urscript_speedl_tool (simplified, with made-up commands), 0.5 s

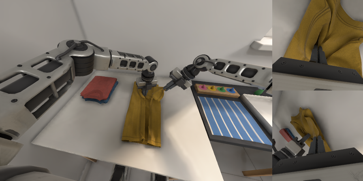R 176 366 389, -56 82 11, 76 56 -34, 3. L 54 422 399, -5 100 1, 96 5 26, 3. Base. Camera 439, 0 70 71, 100 0 0

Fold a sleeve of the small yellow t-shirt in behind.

right: speedl(in_tool([0.000, 0.000, 0.000, 0.00, 0.00, 0.00]), a=5)
right: rq_move(241)
left: speedl(in_tool([0.000, 0.014, 0.000, 0.01, 0.00, 0.00]), a=5)
left: rq_move(214)
set_base([0.000, 0.000, 0.000])
